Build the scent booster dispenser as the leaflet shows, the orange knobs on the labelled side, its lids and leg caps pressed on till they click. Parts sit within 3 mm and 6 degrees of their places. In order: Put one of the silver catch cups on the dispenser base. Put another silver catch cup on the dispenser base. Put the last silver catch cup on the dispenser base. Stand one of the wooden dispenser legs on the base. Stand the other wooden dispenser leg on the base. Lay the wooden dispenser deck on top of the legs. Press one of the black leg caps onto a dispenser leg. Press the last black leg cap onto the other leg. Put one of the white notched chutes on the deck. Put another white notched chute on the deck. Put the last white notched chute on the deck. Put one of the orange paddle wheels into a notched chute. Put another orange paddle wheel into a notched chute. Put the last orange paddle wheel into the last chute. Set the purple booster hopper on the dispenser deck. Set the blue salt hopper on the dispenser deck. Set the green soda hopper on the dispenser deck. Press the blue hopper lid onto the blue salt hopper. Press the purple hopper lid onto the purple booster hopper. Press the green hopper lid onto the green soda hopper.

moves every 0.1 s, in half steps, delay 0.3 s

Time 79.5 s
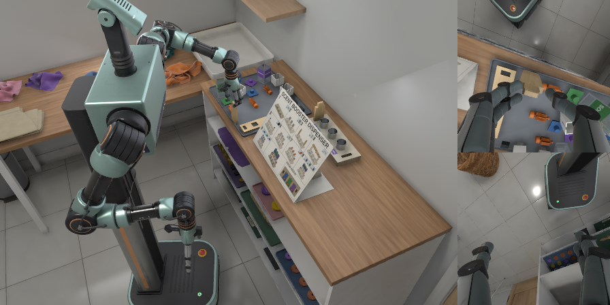C545 R447806433500599489510511599126t500425646i512574647m488574647e368747433 L485792632497600507436493576036t500527646i512474647m488474646e414705640

L503492492509440489500t500496499i500503499m500502499
L503494492509438487500t500500501i500501500m500501500
L503494492509438485500
L503494490509438485500
L503496490509438485500
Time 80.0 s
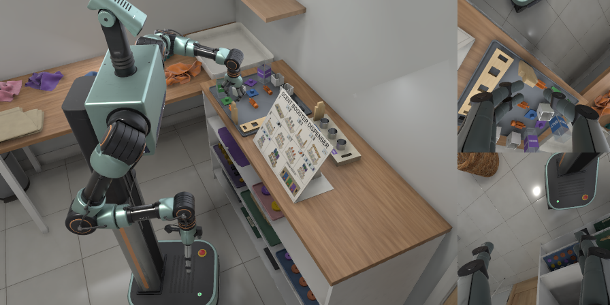C545 R447806433500599489510511599126t500425646i512574647m488574647e368747433 L486784630492598521412483545030t500524645i512477646m488477646e415714637

L503498490507440485500
L503498490507442485500
L503500492507448485500
L502508494505464490500
L500514496504480496500
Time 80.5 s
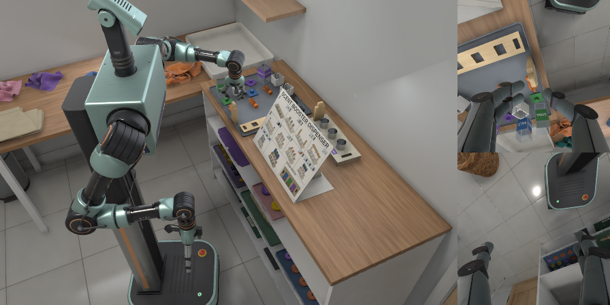C545 R447806433500599489510511599126t500425646i512574647m488574647e368747433 L487784628492597523401495489029t500524646i512477646m488477646e415720633

L500510496502490498500
hold
hold
hold
L496514502
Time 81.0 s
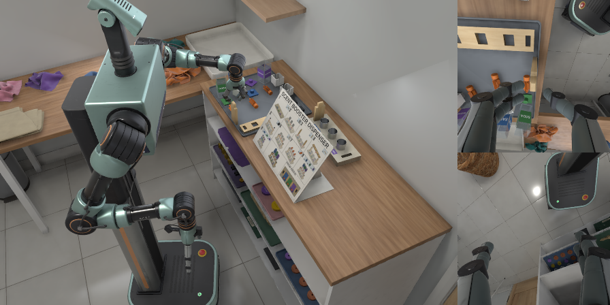C545 R447806433500599489510511599126t500425646i512574647m488574647e368747433 L488786627492596525408503460029t500524646i512477646m488477646e415726629

L496530506
L495542508
L495546512
L495544510
L497536508
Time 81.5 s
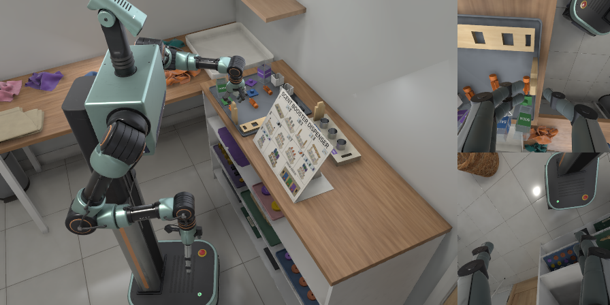C545 R447806433500599489510511599126t500425646i512574647m488574647e368747433 L488790628492596525408503460029t500524646i512477646m488477646e415728628

L496528506
L496520504t500495499i500503500m500504500
L496512502i500504500
L498508500t500495500m500505500
Lt500496500i500504500m500505500
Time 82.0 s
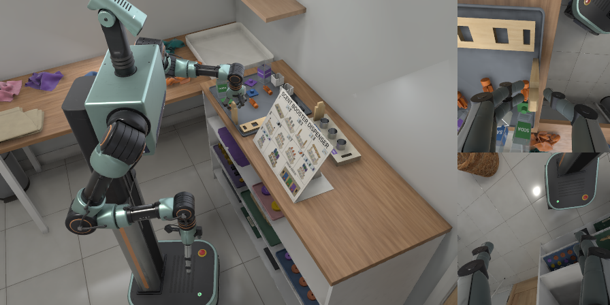C545 R447806433500599489510511599126t500425646i512574647m488574647e368747433 L487801631492596525408503460029t500524646i512477646m488477646e413734624

Lt500496500i500504500m500505500
Lt500495500m500505500
Lt500496500i500504500m500505500
Lt500496500i500504500m500505500
Lt500501500m500500499
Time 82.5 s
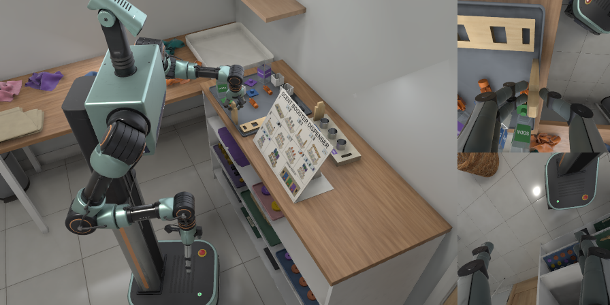C545 R447806433500599489510511599126t500425646i512574647m488574647e368747433 L487803631492596525408503460016t500517645i512483646m488484646e413735622

Lt500501500i500501501m500499500
Lt500491496i500505498m500507497
Lt500481492i500511495m500514495
Lt500476488i500516492m500519492
Li500516493
Lt500479489
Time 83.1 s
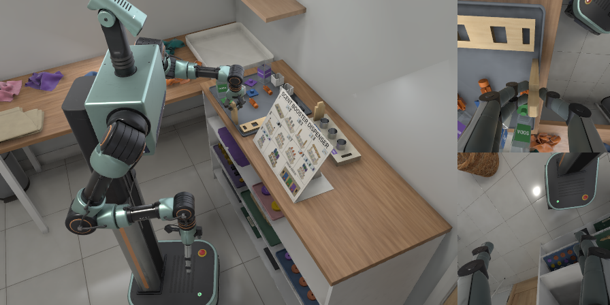C545 R447806433500599489510511599126t500425646i512574647m488574647e368747433 L487802631492596525408503460012t500515645i512486647m488486646e413735623

hold
hold
L500478498
L504456494498500498500
L511434483492498495500
L518420471485498493500
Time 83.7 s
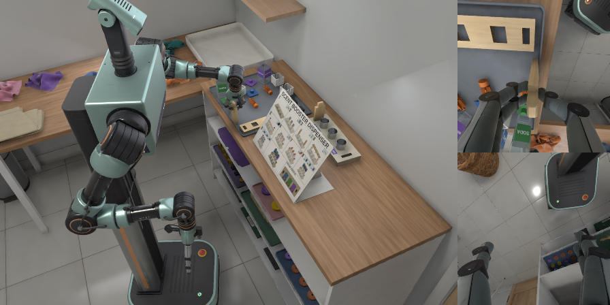C545 R447806433500599489510511599126t500425646i512574647m488574647e368747433 L487802631492596525408503460008t500512645i512487646m488488646e413735623

L517408455483498493500
L512402443482498495500
L506398437480498499500
L506400441480500503500
L524430470486500503500
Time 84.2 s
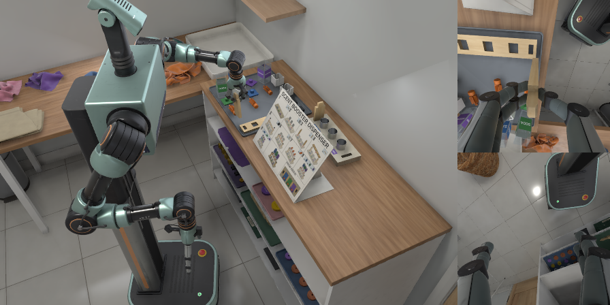C545 R447806433500599489510511599126t500425646i512574647m488574647e368747433 L491783624497599516409504459008t500512645i512487646m488488646e415721633

L540466501492502501500
L541490511494504498500
L531498508
L514500501
hold
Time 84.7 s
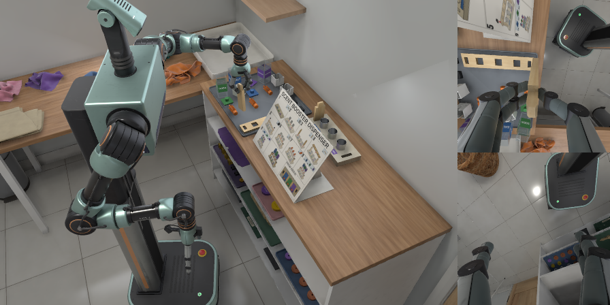C545 R447806433500599489510511599126t500425646i512574647m488574647e368747433 L497765616496600503409498459008t500512645i512487646m488488646e422714636

hold
hold
L498496498500500500500
hold
B503501500
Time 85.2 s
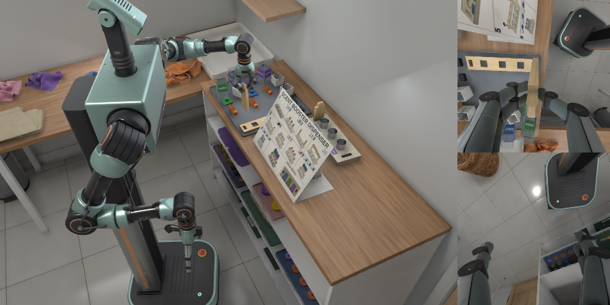C545 R447806433500599489510511599126t500425646i512574647m488574647e368747433 L500766617497600503408498460008t500512645i512487646m488488646e425721632

L498498498 B513506500
B526512500
B539518500
B548522500
B553524500
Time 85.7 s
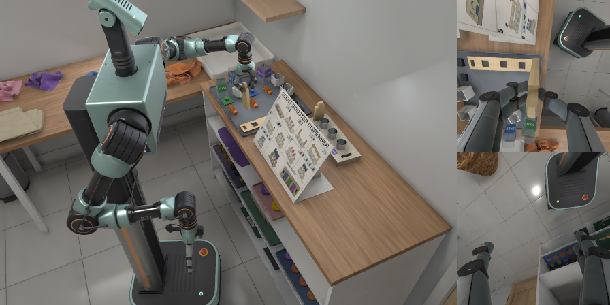C545 R449806434501599489510511599126t500425646i512574647m488574647e370747434 L502765617497600503408499460008t500512645i512487646m488488646e428721633

B553524500
B549522500
B540519500
B529514500
B515507500
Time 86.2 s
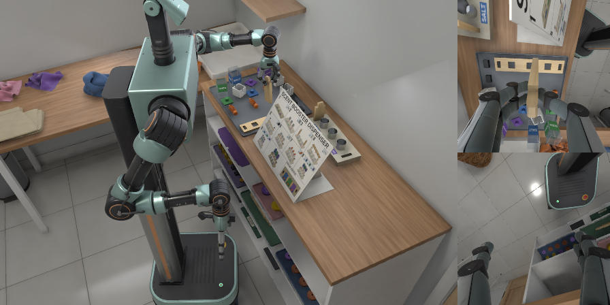C545 R478806447500599489510511599126t500425646i512574647m488574647e395747445 L531766630496600502408497460008t500512645i512487646m488488646e452721644

hold
hold
hold
hold
hold
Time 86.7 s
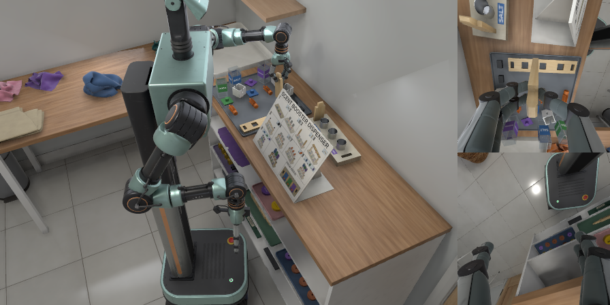C545 R488806451500599489510511599126t500425646i512574647m488574647e408746451 L540766635496600502408498460008t500512645i512487646m488488646e465720651

hold
Lt500480490i500516493m500519492
hold
hold
L513498491500510494500
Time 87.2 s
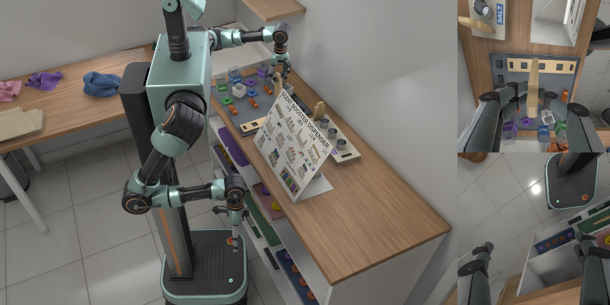C545 R488806451500599489510511599126t500425646i512574647m488574647e408747451 L540766635496600502408498460008t500512645i512487646m488488646e465721650

L537502487501520488500
L565504479503532480500
L582502470504542476500
L597496459506550471500
L605488448510554471500
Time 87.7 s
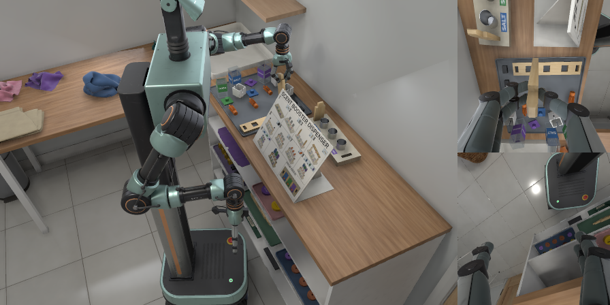C545 R487806451500599489510511599126t500425646i512574647m488574647e408747451 L545766633503600503405503469008t500513645i512487646m488488646e467724647

L608482440516556471500
L606480434518554475500
L607480428521554478500
L603486422521552482500
L596498417521550488500
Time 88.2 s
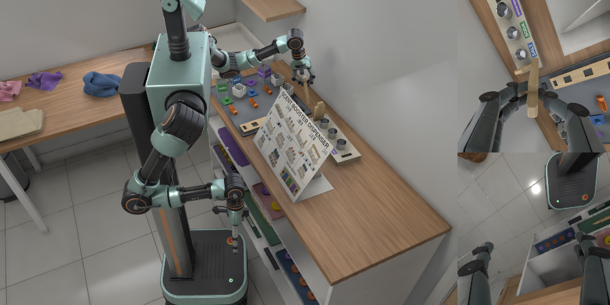C545 R487806451500599489510511599126t500425646i512574647m488574647e408747451 L573765621528596503405527516008t500513645i512487646m488488646e483740628

L590514411522548494500
L579532406520546501500
L565548403519542507500
L549560402517540509500
L535568399515540511500
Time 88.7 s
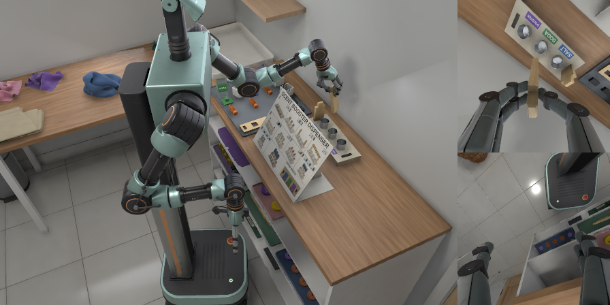C545 R487806451500599489510511599126t500425646i512574647m488574647e408747451 L600765600539592504427528562008t500513645i512487646m488488646e503744598

L522570394515542513500
L512564393515544511500
L503552404513540507500
L499540424510532505500
L497532454506518504500
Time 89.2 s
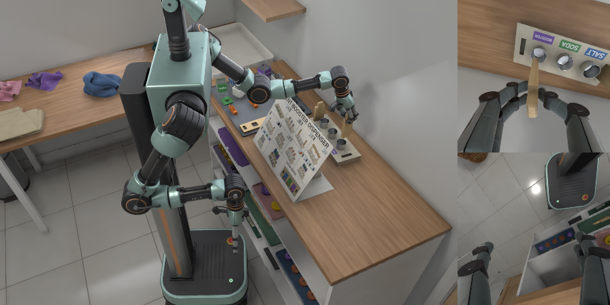C545 R487806451500599489510511599126t500425646i512574647m488574647e408747451 L611782573530595505454510588008t500513645i512487646m488488646e514736576

L497524484
L496516500
hold
hold
hold
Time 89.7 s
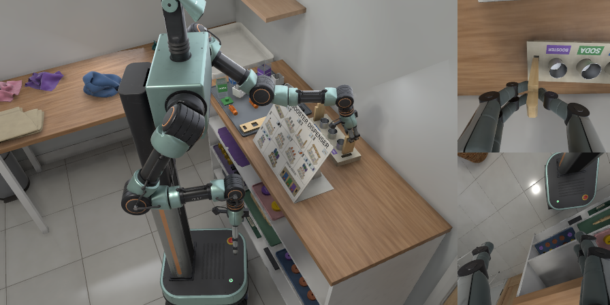C545 R487806450500599489510511599126t500425646i512574647m488574647e408747451 L611792558527596506472503596008t500513645i512487646m488488646e516731566

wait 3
L498498502
Lt500480491m500519491
L498498502
hold
hold
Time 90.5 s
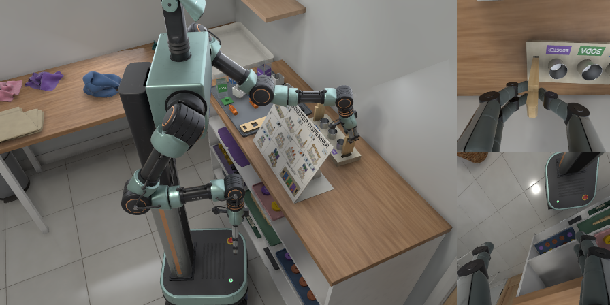C545 R487806451500599489510511599126t500425646i512574647m488574647e408747451 L611793559528596505471503596008t500513645i512487646m488488646e516732567

L498500502
L498504502500502498500
L498506502
L498508502498502498500
L498508502
L498510500
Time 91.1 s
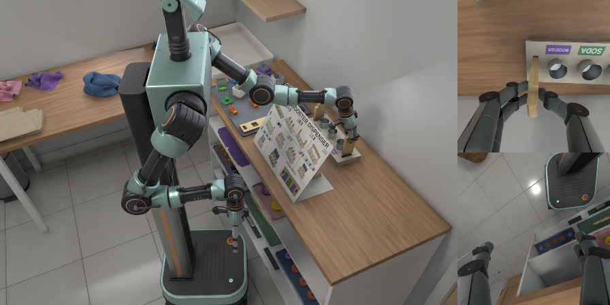C545 R487806451500599489510511599126t500425646i512574647m488574647e408747451 L612793559528596505472503596008t500513645i512487646m488488646e516732567

L498508500
L498508500
L498508500
L498508500
L498508500
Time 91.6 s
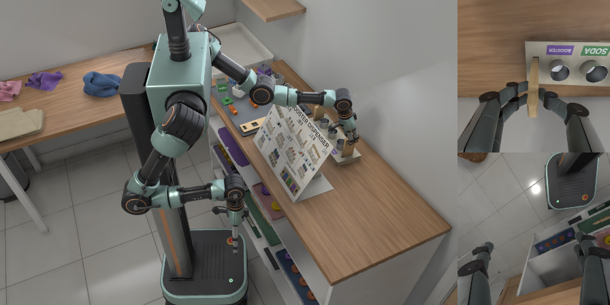C545 R487806451500599489510511599126t500425646i512574647m488574647e408747451 L612796559529596504473504596008t500513645i512487646m488488646e516732567

L498508500
L496508502
L498508502
L498510500
L498508500
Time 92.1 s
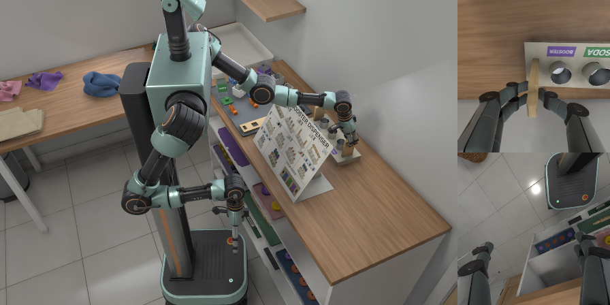C545 R487806451500599489510511599126t500425646i512574647m488574647e408747451 L612800559528596504473504596008t500513645i512487646m488488646e517731568

L498506500
hold
hold
hold
L498500502t500485493i500512495m500515493
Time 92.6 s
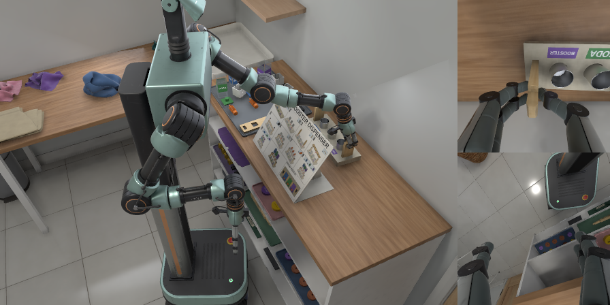C545 R487806451500599489510511599126t500425646i512574647m488574647e408747451 L612802559529596504473504596008t500513645i512487646m488488646e518730568

L496498502t500495498i500504498m500505498
Lt500501500i500499500m500499500
Lt500502500i500498500m500498500
Lt500503500i500497500m500497500
Lt500504500i500496500m500496500
hold
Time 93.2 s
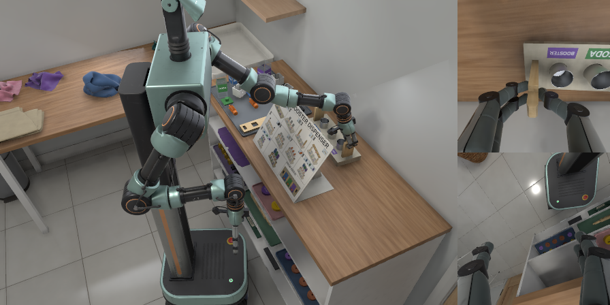C545 R487806451500599489510511599126t500425646i512574647m488574647e408747451 L612802559529596504473504596010t500514645i512486646m488487647e517731568

L498496500t500503500i500499500m500497500
L498492500t500502500i500499500
L494482500
L488468499t500501500
L480448499
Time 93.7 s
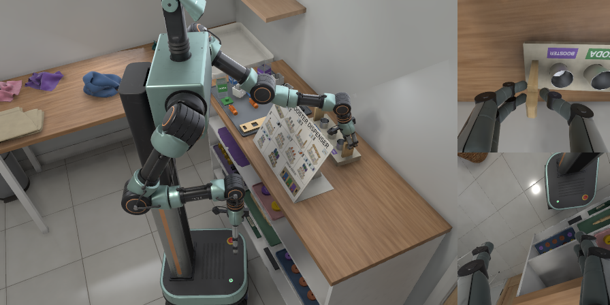C545 R487806451500599489510511599126t500425646i512574647m488574647e408747451 L612802559529596504473504596019t500518645i512482646m488482647e517731568

L477436510500492500500
L473442542494468500500
L473460574488448501500t500502500i500499500m500498500
L474476588486440499500
L476482590486436499500t500501500
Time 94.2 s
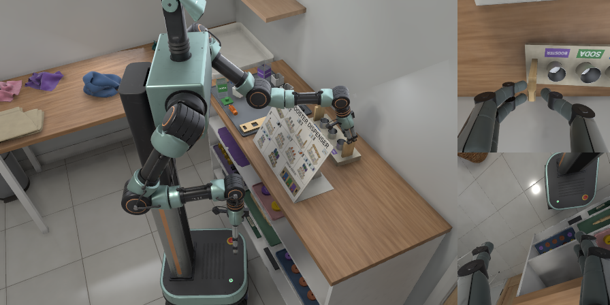C545 R487806451500599489510511599126t500425646i512574647m488574647e408747451 L608790561529596505468505595021t500520645i512481646m488481647e511737568

L472484588486436499500
L470482588486438497500
L464484589486436497500
L462484585486438495500
L460482585484438495500
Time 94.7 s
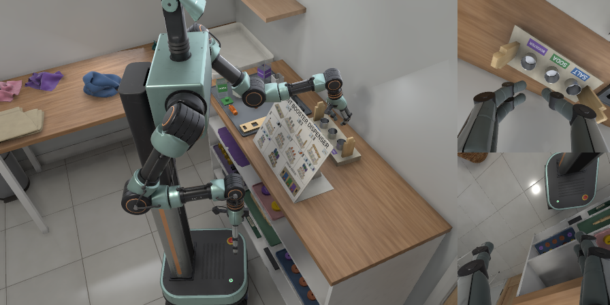C545 R487806451500599489510511599126t500425646i512574647m488574647e408747451 L602785581526596508426515566024t500521645i512480646m488480647e508742578

L456480583484438495500
L452474582484436495500
L447474576484438495500
L441474572486436495500
L437480567486436495500
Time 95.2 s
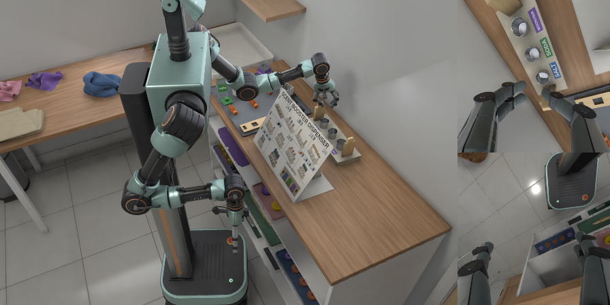C545 R487806451500599489510511599126t500425646i512574647m488574647e408747451 L592780604526596509404525512024t500521645i512480646m488480647e500746596

L436488557486438495500
L432496553484436497500
L429508545484436499500
L429520539486436499500
L428532533486436499500
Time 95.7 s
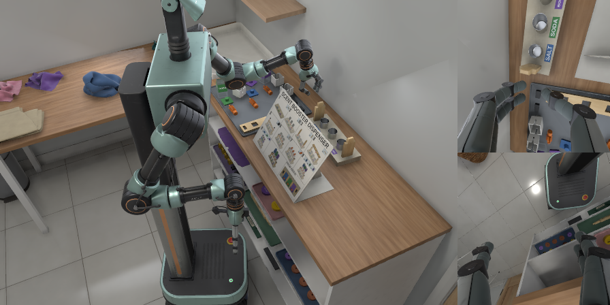C545 R487806451500599489510511599126t500425646i512574647m488574647e408747451 L577775623525596510415527454024t500521645i512480646m488480647e487746617

L430540527484438501500
L427546523484436503500
L429548517484438503500
L427554511486436505500
L426560507487436509500
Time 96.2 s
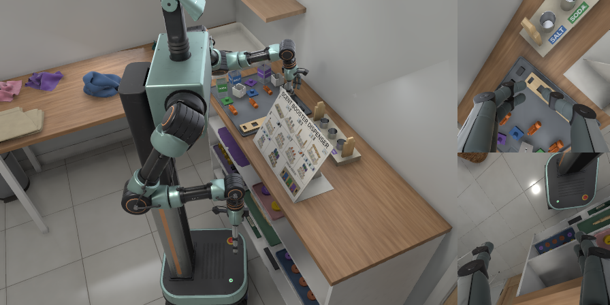C545 R487806451500599489510511599126t500425646i512574647m488574647e408747451 L558782633520598510456518412024t500521645i512480646m488480647e469739635

L428566505489438511500
L430572503489440513500
L436572499491448515500
L450562498495460512500
L472546498498478506500
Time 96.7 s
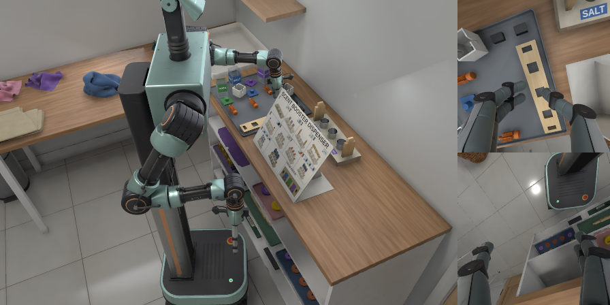C545 R487806451500599489510511599126t500425646i512574647m488574647e408747451 L539797636509599506511505401024t500521645i512480646m488480647e455734642

L490532499500492502500
L498514498
L500502498
hold
hold
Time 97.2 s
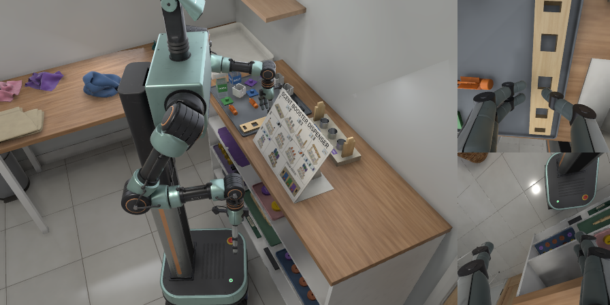C545 R487806451500599489510511599126t500425646i512574647m488574647e408747451 L528813636499600503541503409024t500521645i512480646m488480647e450739637

hold
hold
L500498498
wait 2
L500500498
L500510498
L498520498
L498528496
L500530498
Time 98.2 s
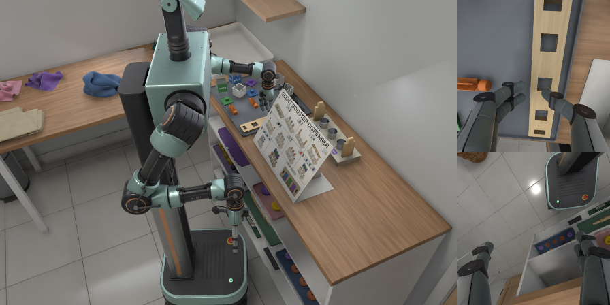C545 R487806451500599489510511599126t500425646i512574647m488574647e408747451 L528814636499600503540503409024t500521645i512480646m488480647e451739636

L500526498
L498522500t500496500i500503500m500504500
L498516498t500495500i500504500m500505500
L498510500m500505500
L500504500t500495500i500504500m500505500
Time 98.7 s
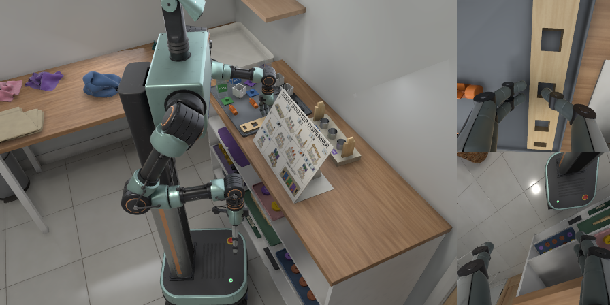C545 R487806451500599489510511599126t500425646i512574647m488574647e408747451 L528821636499600503540503409024t500521645i512480646m488480647e451744632

Lt500495500i500504500m500505500
Lt500495500i500504500m500505500
L498500498t500501500i500501500m500501500
Lt500492496i500505498m500507497
Lt500484492i500512495m500513494
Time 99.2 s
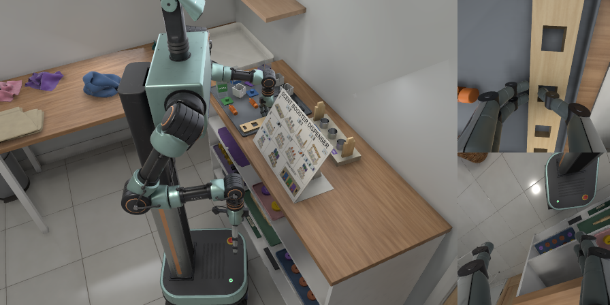C545 R487806451500599489510511599126t500425646i512574647m488574647e408747451 L528823636499600503540503409011t500514646i512486647m488486647e452745630

L498496498t500477488i500517493m500518492
L500476500i500516493
L504452500500502498500
L516428505502506496500
L531408508502512494500
L544394505501518490500
